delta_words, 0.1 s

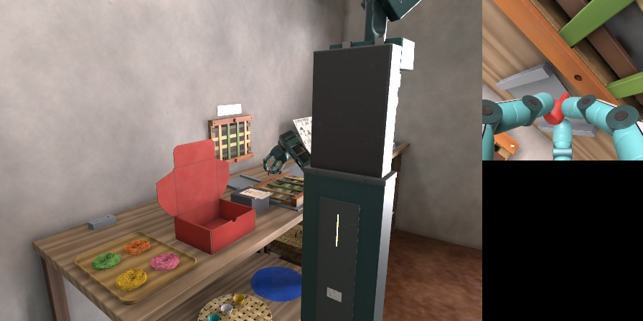R 136 401 1467, -40 83 39, -43 20 -88, 13, tips 0 -18 151, 7 4 151, -15 9 151. Base. Camera 492, -1 23 97, 100 3 0

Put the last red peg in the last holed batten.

R right 8 down 6 near 3 tipaway 3 ccw 5 tipright 3 close 13t500507497i500498499m507491495 B500500500
